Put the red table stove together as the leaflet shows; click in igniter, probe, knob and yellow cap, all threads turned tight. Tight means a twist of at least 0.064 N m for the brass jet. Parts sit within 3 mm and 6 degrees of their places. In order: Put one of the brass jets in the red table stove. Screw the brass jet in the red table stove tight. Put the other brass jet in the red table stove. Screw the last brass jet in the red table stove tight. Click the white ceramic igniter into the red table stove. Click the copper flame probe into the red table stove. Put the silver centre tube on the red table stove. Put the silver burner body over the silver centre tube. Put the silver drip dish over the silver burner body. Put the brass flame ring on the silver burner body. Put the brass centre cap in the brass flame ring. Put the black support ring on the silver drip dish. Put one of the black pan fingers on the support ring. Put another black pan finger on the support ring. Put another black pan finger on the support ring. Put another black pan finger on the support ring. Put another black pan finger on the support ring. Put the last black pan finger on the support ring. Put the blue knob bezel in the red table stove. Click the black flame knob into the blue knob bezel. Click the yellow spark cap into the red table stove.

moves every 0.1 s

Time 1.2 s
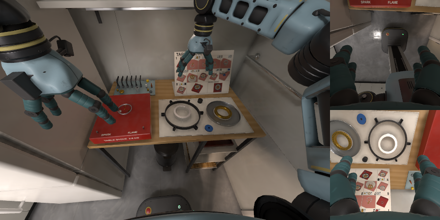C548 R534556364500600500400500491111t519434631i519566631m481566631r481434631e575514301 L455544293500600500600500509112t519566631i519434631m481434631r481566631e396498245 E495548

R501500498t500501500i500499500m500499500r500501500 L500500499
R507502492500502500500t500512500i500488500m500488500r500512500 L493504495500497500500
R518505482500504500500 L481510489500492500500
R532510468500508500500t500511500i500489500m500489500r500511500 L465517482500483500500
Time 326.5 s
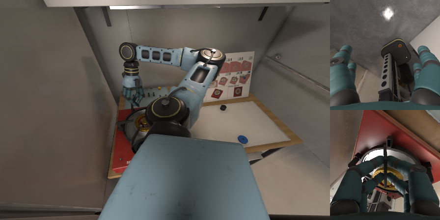C548 R464591355492595470574526563000t519493630i519509630m481509630r481493630e541542350 L461560123504600493424507565112t519566631i519434631m481434631r481566631e531531123 E417548

R500502503
R501502504
R501502504
R500502504
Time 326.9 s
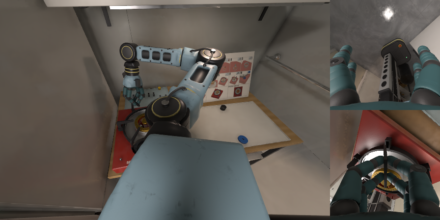C548 R464591356492595470574526563000t519493630i519509630m481509630r481493630e541542350 L461560123504600493424507565112t519566631i519434631m481434631r481566631e531531123 E417548

R500502504
R500502504t500513495i500478488
R500502504
R500503504
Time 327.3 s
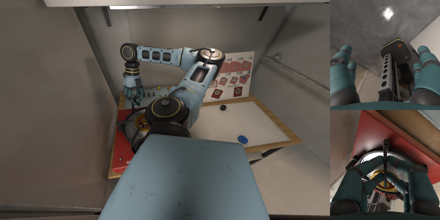C548 R464592357492595470574526563000t519493631i519509630m481509630r481493630e541542350 L461560123504600493424507565112t519566631i519434631m481434631r481566631e531531123 E417548

R498503500504501498500
R497503496509501497500
R495503492514501495500
R495502489518501493500
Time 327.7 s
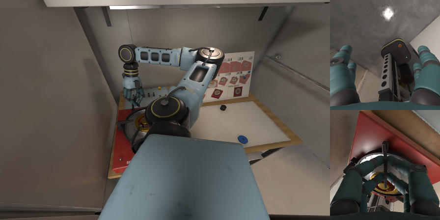C548 R463593357495597477575519564000t519493631i519509630m481509630r481493630e540541350 L461560123503600493424507565112t519566631i519434631m481434631r481566631e531531123 E417548

R495503487520501492500
R495503487519500492500
R496503490514500495500
hold
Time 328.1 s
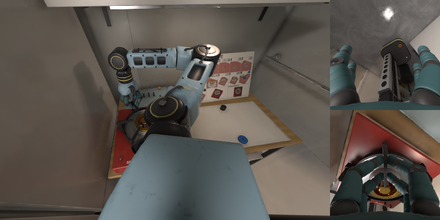C548 R462594354503600496576500565000t519493631i519509630m481509630r481493630e537540352 L461560123504600493424508565112t519566631i519434631m481434631r481566631e531531123 E417548

hold
hold
hold
hold
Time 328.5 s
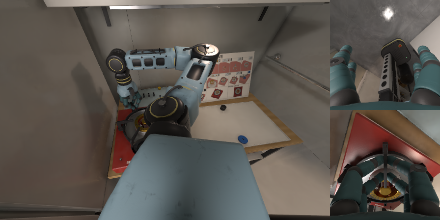C548 R462595353503600499576498565000t519493631i519509630m481509630r481493630e536539353 L461560123504600493424507565112t519566631i519434631m481434631r481566631e531531123 E417548

R500504500
R500508500
R500509499
R500506498e498505501
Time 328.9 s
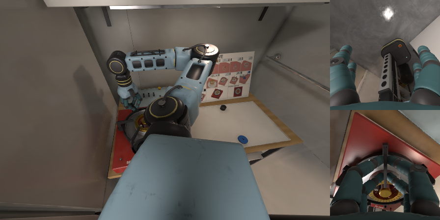C548 R462597353504600499576498565000t519493631i519509630m481509630r481493630e536539353 L461560123504600493424507565112t519566631i519434631m481434631r481566631e531531123 E417548

Re499505501
hold
hold
R500501499
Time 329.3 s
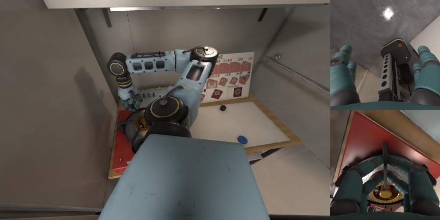C548 R462598353504600499576498565000t519493631i519509630m481509630r481493630e536541353 L461561123504600493424507565112t519566631i519434631m481434631r481566631e531531123 E417548

hold
hold
hold
Rt500510495i500483492m500482491r500516492
Rt500504499i500494498m500494498r500506498
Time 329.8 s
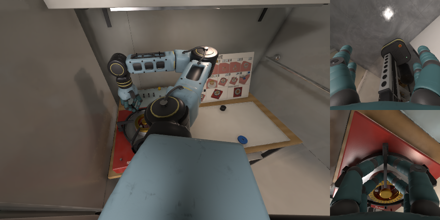C548 R462598353503600499576498565000t519493631i519509630m481509630r481492631e536541353 L461561123504600493424507565112t519566631i519434631m481434631r481566631e531531123 E417548

Rt500499500i500501500m500501500r500499500
R500500500500500499500t500497500i500503500m500503500r500497500
Rt500495500i500505500m500505500r500495500
Rt500492500i500506500m500506500r500494500
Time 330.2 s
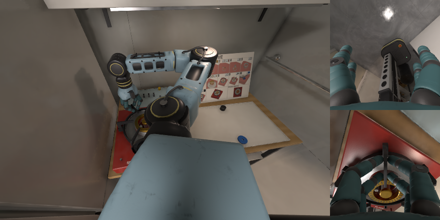C548 R462598353504600499576497565008t519489631i519513631m481513631r481489631e536541353 L461561123504600493424507565112t519566631i519434631m481434631r481566631e531531123 E417548

Rt500494500
Rt500497500i500501500m500502500
hold
Ri500499500
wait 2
R498486503500493500500
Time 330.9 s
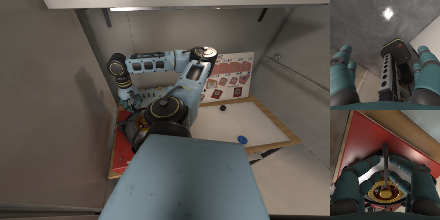C548 R462598353504600499576497565015t519484631i519515631m481516631r481485631e536541353 L461561123504600493424507565112t519566631i519434631m481434631r481566631e531531123 E417548

R494474509500485501500
R487473521500471501500
R481482532500458501500
R477492538500449501500
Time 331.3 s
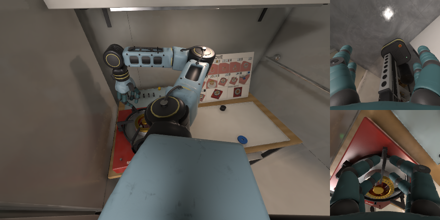C548 R459591358503600500558498582015t519484631i519515631m481516631r481485631e533542355 L461561123503600493424507565112t519566631i519434631m481434631r481566631e531532123 E417548

R476499540500445501500
R478502539500444501500
R480504538501443501500e477508508
R481505537501443501500
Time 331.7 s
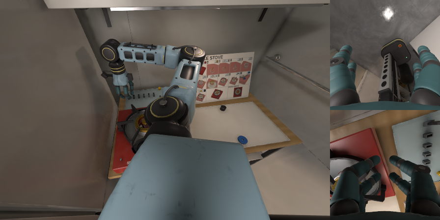C548 R452591370502600501502499600015t519484631i519515631m481516631r481484631e526543357 L461561123503600493424507565112t519566631i519434631m481434631r481566631e531531123 E417548

R482507537500443501500
R483508537500443501500
R484509537500443501500
R484510537500443501500
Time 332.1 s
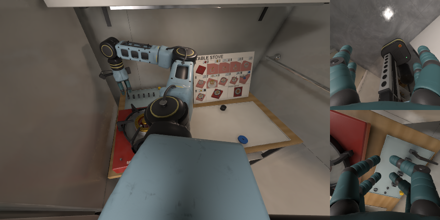C548 R446593381501600501445500583015t519484631i519515631m481516631r481484631e519544359 L461561123503600493424507565112t519566631i519434631m481434631r481566631e531531123 E417548

R485511538500443501500
R485512539500443500500
R485514541500443500500
R485517545501443500500
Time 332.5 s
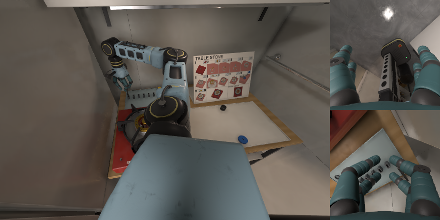C548 R442596393500600500407500537015t519484631i519515631m481516631r481484631e510546361 L461561123503600493424507565112t519566631i519434631m481434631r481566631e531531123 E417548

R486521548501445500500
R488524544501458500500
R491525537501472500500
R494519524
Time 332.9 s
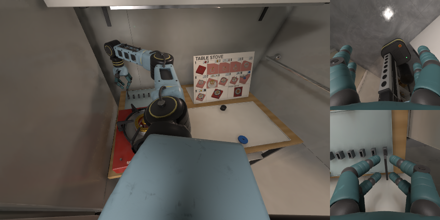C548 R438603407500600499401500489015t519484631i519515631m481516631r481484631e498550360 L461560123504600493424507565112t519566631i519434631m481434631r481566631e531531123 E417548

hold
hold
hold
R501500500
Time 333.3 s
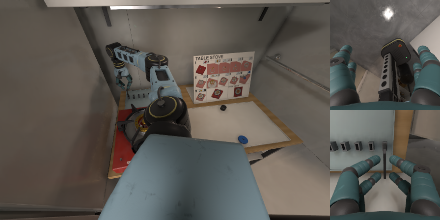C548 R437606410500600500401500483015t519484631i519515631m481516631r481484631e494551360 L461561123504600493424508565112t519566631i519434631m481434631r481566631e531531123 E417548

hold
R501501500
R501507500
R501514500
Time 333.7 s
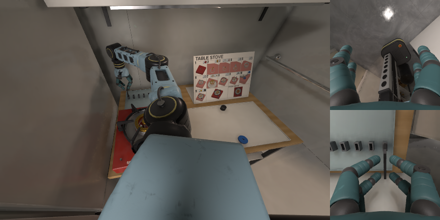C548 R437607411500600500401500483015t519484631i519515631m481516631r481484631e494551360 L461561123504600493424508565112t519566631i519434631m481434631r481566631e531531123 E417548

R501519499
R501519499
R501514499
hold
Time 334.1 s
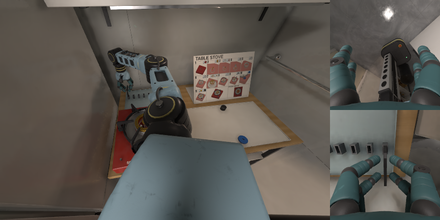C548 R437613411500600500401500483015t519484631i519515631m481516631r481484631e494552360 L461560123504600493424508565112t519566631i519434631m481434631r481566631e531531123 E417548

hold
R500500499t500505500i500496500m500496500r500505500
hold
Rt500505500i500496500m500496500r500505500
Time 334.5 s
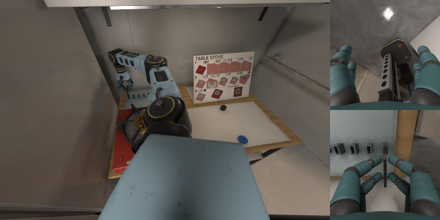C548 R437613411500600500401500483008t519488631i519513631m481513631r481488631e494552360 L461561123504600493424508565112t519566631i519434631m481434631r481566631e531531123 E417548

Rt500505500i500496500m500496500r500505500
Rt500505500i500496500m500496500r500505500
Rt500505500i500496500m500496500r500505500
Rt500502499i500499499m500499499r500502499
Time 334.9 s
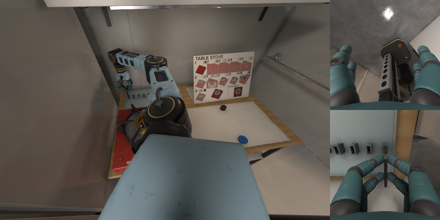C548 R437613411500600500401500483003t519492632i519511632m481511631r481491632e494552360 L461561123504600493424508565112t519566631i519434631m481434631r481566631e531531123 E417548

Rt500507496i500490495m500490495r500510495
Rt500512493i500481490m500481490r500518490
Rt500515492i500476487m500476487r500523487
Rm500477488
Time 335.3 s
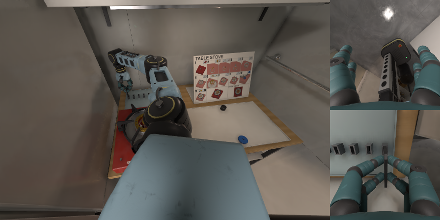C548 R437614411500600500401500483000t519493630i519510630m481510630r481493630e494552360 L461560123504600493424508565112t519566631i519434631m481434631r481566631e531531123 E417548

Rr500521488
Rm500478488
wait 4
R501498499
hold
hold
hold
R501482499
R502466496
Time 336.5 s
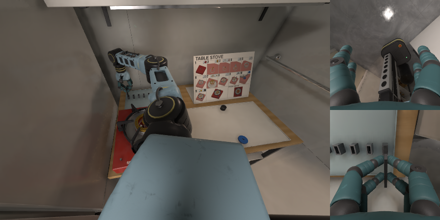C548 R437613411500600500401500483000t519493630i519510630m481509630r481493630e494552360 L461560123504600493424508565112t519566631i519434631m481434631r481566631e531531123 E417548

R506449484
R513441468
R519442449
R523448435
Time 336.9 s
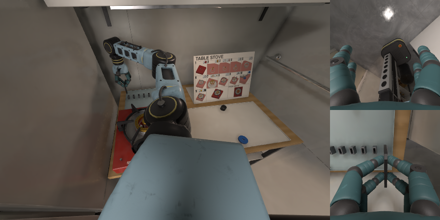C548 R439599405500600501401500483000t519493630i519510630m481509630r481493630e503548361 L461560123504600492424508565112t519566631i519434631m481434631r481566631e531531122 E417548

R522463423e550488497
R518477416e543492495
R516484412e536496494
R517484412
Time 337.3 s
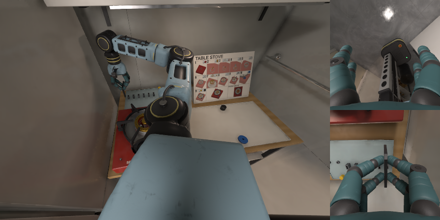C548 R445586380499600502401500483000t519493630i519510630m481509630r481493630e518544360 L461560123504600493424508565112t519566631i519434631m481434631r481566631e530531123 E417548

R521477416
R524471424
R524470437
R520474450
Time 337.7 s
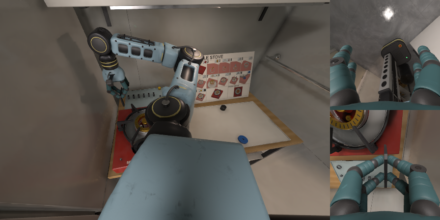C548 R451579356499600502401500483000t519493630i519510630m481509630r481493630e525543358 L461560123504600493424508565112t519566631i519434631m481434631r481566631e531531123 E417548

R514482468
hold
hold
hold
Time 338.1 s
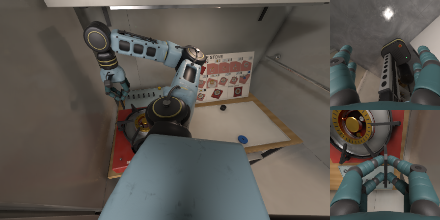C548 R454574348500600501401500483000t519493630i519510630m481509630r481493630e526543357 L461560123504600493424508565112t519566631i519434631m481434631r481566631e531531123 E417548

hold
hold
R501499493503499501500
R502499488508499501500
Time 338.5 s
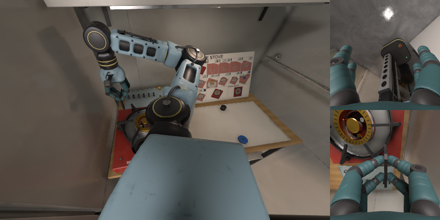C548 R454574347500600502401500483000t519493630i519510630m481509630r481493630e526543357 L461560123504600493424507565112t519566631i519434631m481434631r481566631e531531123 E417548

R503498483511500502500
R503498483512500502500
R503499487509500502500
hold
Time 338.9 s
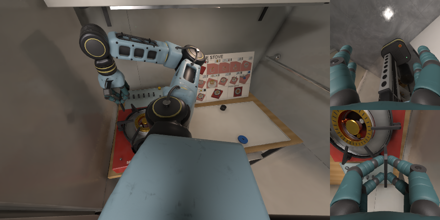C548 R455574343498599514401500483000t519493630i519510630m481509630r481493630e525543358 L461560123504600493424507565112t519566631i519434631m481434631r481566631e531531123 E417548

hold
R500500499
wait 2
R500499499
hold
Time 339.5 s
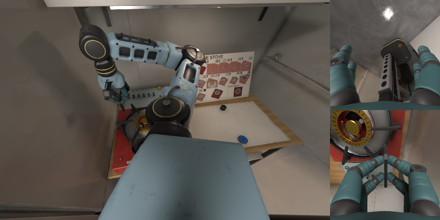C548 R455574342497599514401500483000t519493630i519510630m481509630r481493630e525543358 L461560123504600493424507565112t519566631i519434631m481434631r481566631e531531123 E417548

B499500497
B497501489
B493501478
B490502465
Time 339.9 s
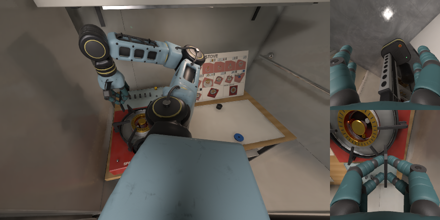C548 R455574342498599514401500483000t519493630i519510630m481509630r481493630e526543357 L461560123504600493425508565112t519566631i519434631m481434631r481566631e531531123 E417548

B487503454
B484504444
B481505436
B479505429
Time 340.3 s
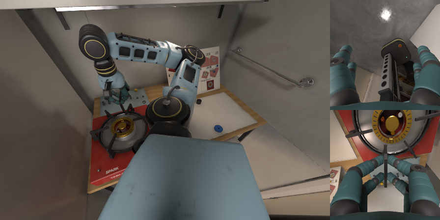C548 R455574342497599514401500483000t519493630i519510630m481509630r481493630e526543357 L461560123504600493424508565112t519566631i519434631m481434631r481566631e531531123 E417548

B478506425
B478506422
B478506420
B478506420
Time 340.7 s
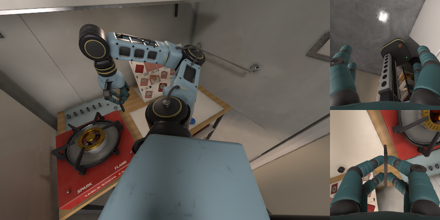C548 R455574342497599514402500483000t519493630i519510630m481509630r481493630e520543358 L461560123504600493424508565112t519566631i519434631m481434631r481566631e533531124 E417548

B478506423
B479505429
B481504435
B484504443
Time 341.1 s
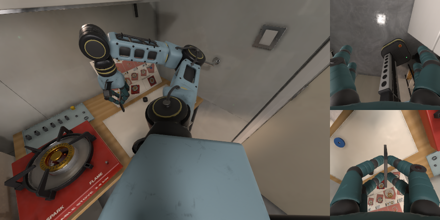C548 R455574342497599514402500483000t519493630i519510630m481509630r481493630e521543358 L461560123504600493424507565112t519566631i519434631m481434631r481566631e532531123 E417548

R499500500 B487504452
B489503463
B492501475
B496500487
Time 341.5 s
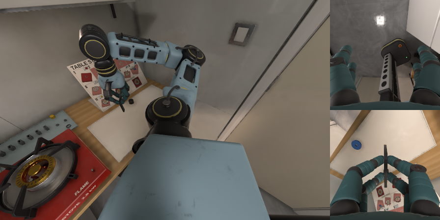C547 R455574342497599514402500483000t519493630i519510630m481509630r481493630e524543358 L461561123504600493424507565112t519566631i519434631m481434631r481566631e531531123 E417548

hold
Rt500513494i500477487
hold
hold
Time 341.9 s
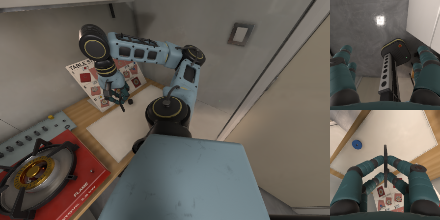C548 R455574342497599514402500483000t519493631i519509630m481509630r481493630e526543357 L461560123504600493424508565112t519566631i519434631m481434631r481566631e531531123 E417548

hold
hold
hold
hold
E502500
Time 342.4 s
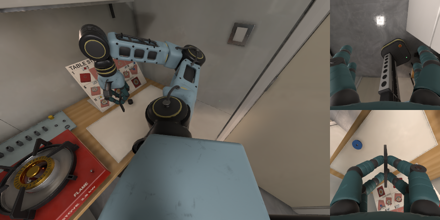C548 R455574342497599514401500483000t519493631i519509630m481509630r481493630e525543358 L461560123504600493424507565112t519566631i519434631m481434631r481566631e531531123 E417548

E519499
E548498
E583497
E614496
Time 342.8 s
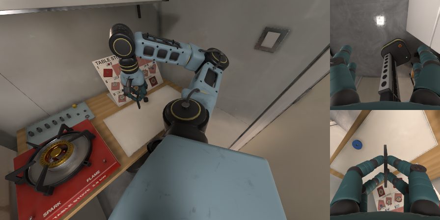C547 R479574349500599515400500504000t519493631i519509630m481509630r481493630e551543349 L438561134502600492440507580112t519566631i519434631m481434631r481566631e506531119 E429547

E634495
E640495
E632495
E610496
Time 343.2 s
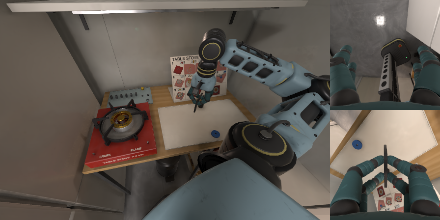C546 R546574342508599512418500558000t519493631i519509630m481509630r481493630e607543303 L394561184497600492493507599112t519566631i519434631m481434631r481566631e444532134 E462546

E576497
hold
hold
hold
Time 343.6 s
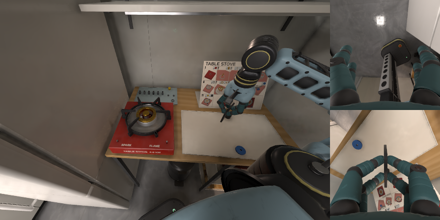C545 R567574331511599510431500573000t519493631i519509630m481509630r481493630e618543281 L387561206496600493513507599112t519566631i519434631m481434631r481566631e425532148 E474545

hold
hold
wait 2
R486503504501495501500
R471506508502489502500
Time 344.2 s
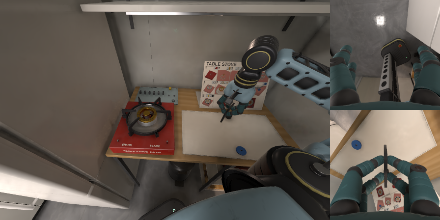C545 R565575332510599511430499571000t519493631i519509630m481509630r481493630e618544282 L387561206496600493513507599112t519566631i519434631m481434631r481566631e425532148 E474545

R451510513504480503500
R437513516505471504500
R427516515506463506500
R421518513506457508500
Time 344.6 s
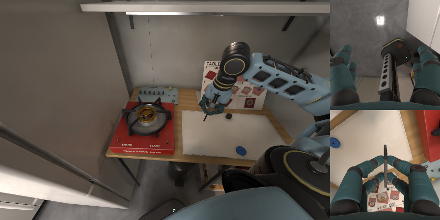C545 R547579337502598517412493547000t519493631i519509630m481509630r481493630e614545294 L387561206496600493513508599112t519566631i519434631m481434631r481566631e425532148 E474545

R419518508505454510500
R417518503504452511500
R417518498503451512500
R418519494502452512500e465514537
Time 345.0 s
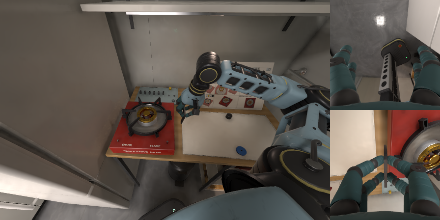C545 R521585338483597517402483499000t519493631i519509630m481509630r481493630e604549308 L387561206496600493513508599112t519566631i519434631m481434631r481566631e425532148 E474545

R421518489501456512500
R425517486500461510500
R436514485500470508500
R449511486500478506500
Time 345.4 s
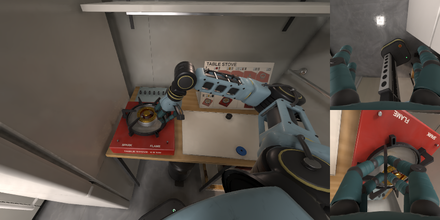C545 R499590335469595507412474461000t519493631i519509630m481509630r481493630e591554319 L387561206496600493513508599112t519566631i519434631m481434631r481566631e426532148 E474545

R467507490500486505500
hold
hold
hold
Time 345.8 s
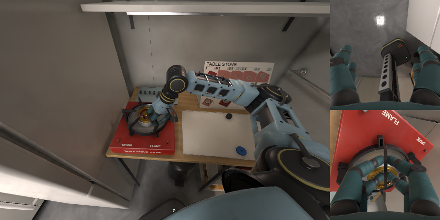C545 R492592333465594503416471453000t519493631i519509630m481509630r481493630e586556322 L387561206496600493513508599112t519566631i519434631m481434631r481566631e426532148 E474545

hold
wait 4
R502500499
hold
hold
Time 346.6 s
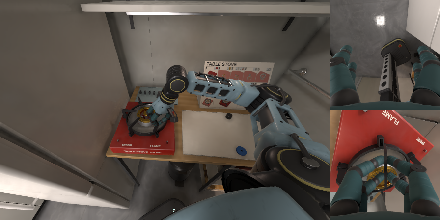C545 R492592333465594504417471453000t519493631i519509630m481509630r481493630e586556322 L387561206496600493513508599112t519566631i519434631m481434631r481566631e426532148 E474545

hold
R502500499
R504500498
R505501498
R505501497
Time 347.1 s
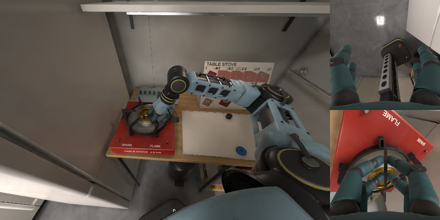C545 R493592332465594504417471453000t519493631i519509630m481509630r481493630e587556322 L387561206496600493513508599112t519566631i519434631m481434631r481566631e426532148 E474545

R505502497
R505502497
R505502498
R505502498
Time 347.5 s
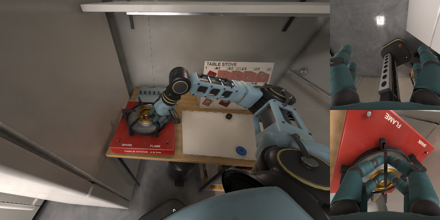C545 R494593332465594504417470453000t519493631i519509630m481509630r481493630e588556321 L387561206496600493513508599112t519566631i519434631m481434631r481566631e426532148 E474545

R505502498
R504503497500500499500
R501502497500501495500
R497502497501501489500
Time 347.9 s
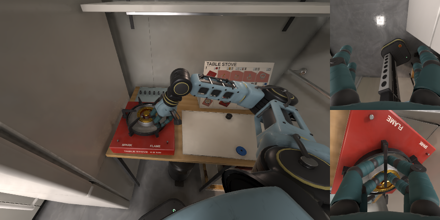C545 R495594331466594504416471453000t519493631i519509630m481509630r481493630e589556321 L387561206496600493513508599112t519566631i519434631m481434631r481566631e425532148 E474545

R492502498501501484500
R489502498501500481500
R487502498501500479500
R487503498501500479500e450494517
